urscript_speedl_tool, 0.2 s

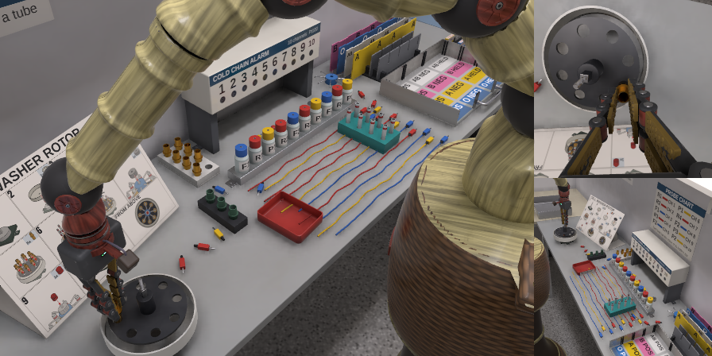R -275 747 530, 0 100 0, -51 0 -86, 15. Base. Camera 871, 0 65 76, 100 0 0

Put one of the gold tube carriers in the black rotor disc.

speedl(in_tool([-0.004, 0.000, 0.008, 0.00, -0.01, -0.71]), a=5)
rq_move(241)
set_base([0.000, 0.000, 0.00])
